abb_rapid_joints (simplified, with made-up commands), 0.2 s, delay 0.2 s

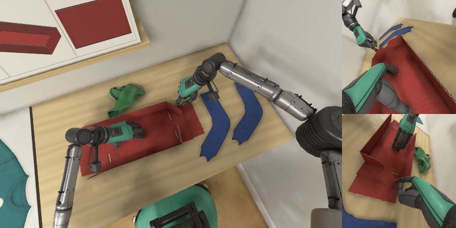R joints 84 48 -86 74 100 -67 -51, 558 -255 61, -8 -26 -96, 29 92 -27, 0, tips 33 78 95, 28 110 121, 6 40 64, -10 38 59, -22 37 55. L joints 42 18 -33 82 66 -83 -60, 505 47 15, 2 -3 -100, 0 100 -3, 96, tips 15 11 123, 21 -106 124, 4 -106 125, -13 -107 122, -28 -103 103. Torso joints 241. Base. Camera 300 -54 676, 35 -14 -93, -38 -93 0
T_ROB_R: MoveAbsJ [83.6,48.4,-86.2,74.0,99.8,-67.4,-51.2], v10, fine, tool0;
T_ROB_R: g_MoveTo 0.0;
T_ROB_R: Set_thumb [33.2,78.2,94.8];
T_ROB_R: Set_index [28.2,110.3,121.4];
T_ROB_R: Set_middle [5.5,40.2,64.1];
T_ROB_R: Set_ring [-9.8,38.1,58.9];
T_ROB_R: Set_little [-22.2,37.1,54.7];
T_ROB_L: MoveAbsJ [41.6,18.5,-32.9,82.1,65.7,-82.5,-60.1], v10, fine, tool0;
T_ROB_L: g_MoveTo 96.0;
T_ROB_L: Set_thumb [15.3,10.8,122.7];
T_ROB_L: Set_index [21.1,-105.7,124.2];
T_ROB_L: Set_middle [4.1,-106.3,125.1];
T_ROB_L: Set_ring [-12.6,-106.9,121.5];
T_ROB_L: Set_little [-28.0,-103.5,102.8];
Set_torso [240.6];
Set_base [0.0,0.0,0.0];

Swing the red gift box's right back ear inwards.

T_ROB_R: MoveAbsJ [84.6,48.5,-87.9,79.1,98.8,-66.1,-45.9], v150, fine, tool0;
T_ROB_R: Set_thumb [33.2,79.0,94.6];
T_ROB_R: Set_index [29.2,109.3,121.4];
T_ROB_R: Set_middle [5.5,40.4,64.7];
T_ROB_R: Set_ring [-9.8,38.1,58.8];
T_ROB_R: Set_little [-21.6,37.2,55.3];
T_ROB_L: MoveAbsJ [41.7,18.0,-34.0,79.7,64.8,-82.5,-61.1], v50, fine, tool0;
T_ROB_L: g_MoveTo 87.2;
T_ROB_L: Set_thumb [12.5,7.8,122.9];
T_ROB_L: Set_middle [5.0,-99.3,127.3];
T_ROB_L: Set_little [-28.2,-104.4,102.2];
